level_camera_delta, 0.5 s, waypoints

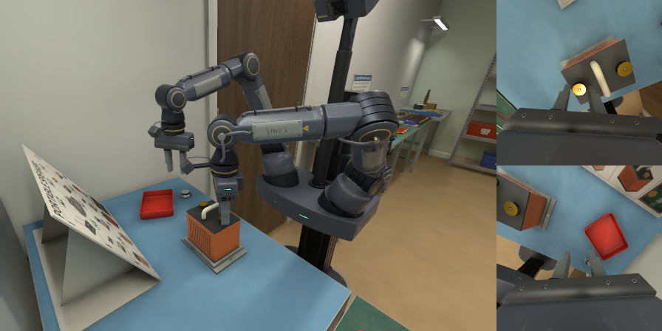R -214 321 684, 0 100 0, -98 0 20, 35. L -44 361 502, 1 100 0, -23 1 97, 34. Base. Camera 499, 2 40 92, 100 -6 0

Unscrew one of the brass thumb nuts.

R500500500 L500508501500500501483 B500500500
